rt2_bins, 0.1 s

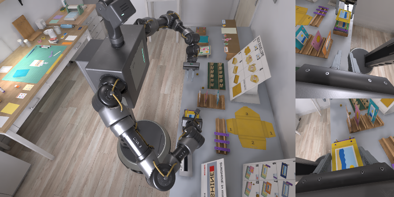R 433 -40 89, -2 77 -64, 100 2 0, 85. L 391 241 134, 2 -77 -64, -100 -2 0, 22. Base. Camera 397 -610 1018, -24 57 -79, 96 24 -12

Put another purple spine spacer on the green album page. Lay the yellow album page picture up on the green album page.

0 127 133 127 128 128 128 69 128 128 128 128 128 128 205 128 128 128
